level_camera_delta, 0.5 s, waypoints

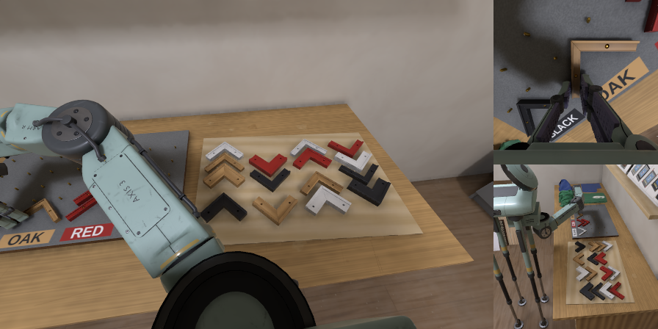R -617 478 226, 0 100 0, 78 0 -62, 18. Base. Head -8 50. Camera 524, 0 77 64, 100 0 0

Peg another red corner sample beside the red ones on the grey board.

R517465505500494500512 E500500
